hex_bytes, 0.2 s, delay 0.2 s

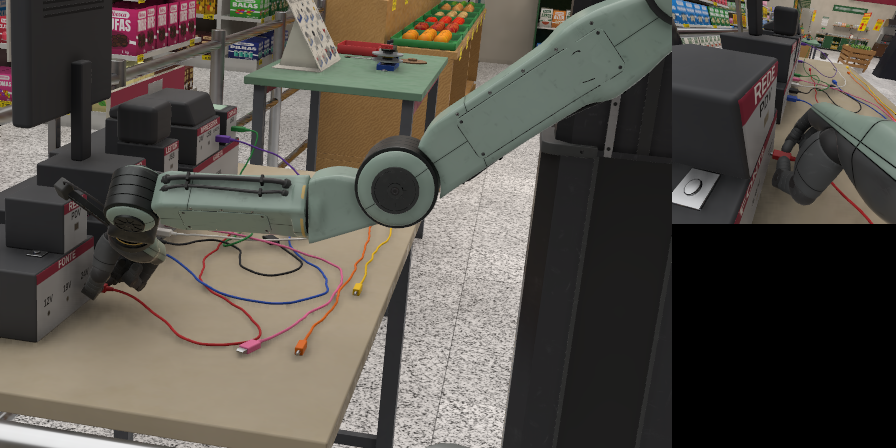R -313 551 1427, -44 89 15, 31 -1 95, 0, tips 23 42 128, 24 68 131, 8 54 75, -14 52 67. Base. Camera 574, 2 28 96, 100 -7 0

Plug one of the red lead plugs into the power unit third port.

820806808800800800FFF800800800800800800800800800800800800800800800
